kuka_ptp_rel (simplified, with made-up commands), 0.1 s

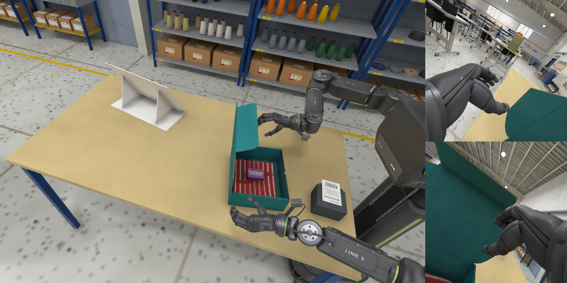R joints 82 41 -95 119 -5 -78 103, 600 -93 251, 73 10 -68, 69 -11 72, 53, tips 13 7 105, 18 72 105, 3 73 105, -10 72 102, -23 74 92. L joints 80 62 -89 89 28 -12 139, 687 276 257, 54 -78 -31, -82 -57 0, 51, tips 13 -8 105, 18 -71 105, 3 -72 105, -11 -73 102, -24 -74 91. Torso joints 714. Base. Camera 788 648 906, 2 -70 -72, -99 -10 7

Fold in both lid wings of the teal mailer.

R: PTP_REL {A1 -0.93, A2 2.32, A3 1.34, A4 0.36, A5 0.49, A6 2.37, A7 2.99}
R: GRIP(52.2)
L: GRIP(51.8)
